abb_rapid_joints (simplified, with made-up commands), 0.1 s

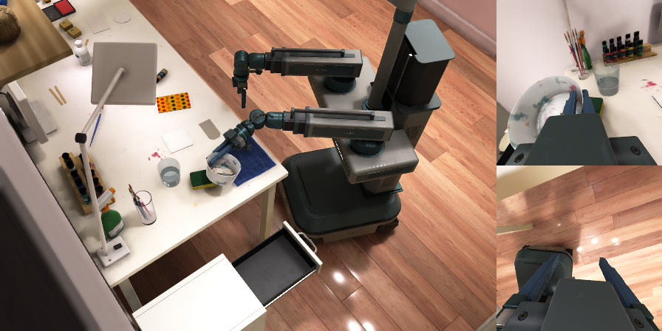R joints 14 26 2 0 -90 -14, 465 -275 678, 0 0 -100, 0 -100 0, 80. L joints -16 22 19 -73 -46 67, 679 159 866, 86 47 -21, 44 -88 -19, 11. Torso joints 427. Camera 805 1230 2432, -14 -54 -83, -97 22 1
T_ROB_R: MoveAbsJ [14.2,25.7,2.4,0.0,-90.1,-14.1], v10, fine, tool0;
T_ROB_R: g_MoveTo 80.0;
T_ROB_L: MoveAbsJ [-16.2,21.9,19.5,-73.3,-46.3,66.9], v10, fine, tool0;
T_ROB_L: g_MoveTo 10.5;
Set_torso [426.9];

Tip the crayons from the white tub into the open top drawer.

T_ROB_L: MoveAbsJ [-9.9,15.5,13.1,-71.9,-42.2,65.0], v400, fine, tool0;
T_ROB_L: g_MoveTo 6.2;
